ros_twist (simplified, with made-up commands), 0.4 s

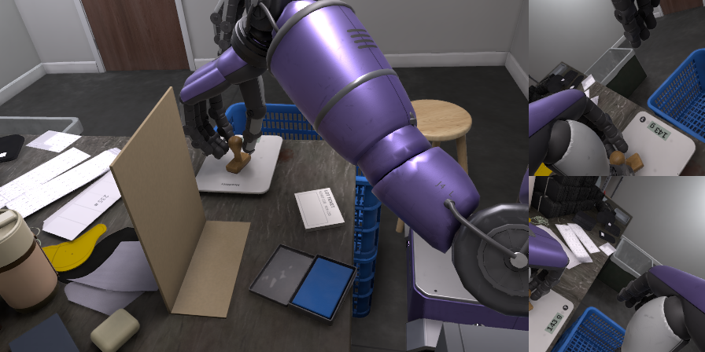R 754 68 208, 0 0 -100, 100 0 0, 168, tips 26 -18 216, 37 182 218, 7 183 219, -22 184 213, -49 181 180. L 774 280 82, 0 0 -100, -97 26 0, 25, tips 26 -52 218, 37 -102 220, 7 -104 220, -22 -97 213, -48 -101 191. Camera 481 980 546, 26 -76 -60, -96 -25 -10

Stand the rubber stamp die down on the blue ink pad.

right_twist: {linear: {x: 0.000, y: 0.000, z: 0.000}, angular: {x: 0.00, y: 0.00, z: 0.00}}
right_gripper: {position: 0.168}
right_thumb: {thumb_x: 0.000, thumb_y: 0.000, thumb_z: 0.000}
right_index: {index_x: 0.000, index_y: 0.000, index_z: 0.000}
right_middle: {middle_x: 0.000, middle_y: 0.000, middle_z: 0.000}
right_ring: {ring_x: 0.000, ring_y: 0.000, ring_z: 0.000}
right_little: {little_x: 0.000, little_y: 0.000, little_z: 0.000}
left_twist: {linear: {x: 0.000, y: 0.000, z: 0.106}, angular: {x: 0.00, y: 0.00, z: 0.00}}
left_gripper: {position: 0.085}
left_thumb: {thumb_x: -0.001, thumb_y: 0.078, thumb_z: 0.000}
left_index: {index_x: 0.000, index_y: -0.089, index_z: 0.000}
left_middle: {middle_x: 0.000, middle_y: -0.070, middle_z: -0.001}
left_ring: {ring_x: 0.000, ring_y: -0.098, ring_z: 0.000}
left_little: {little_x: 0.000, little_y: -0.093, little_z: 0.001}
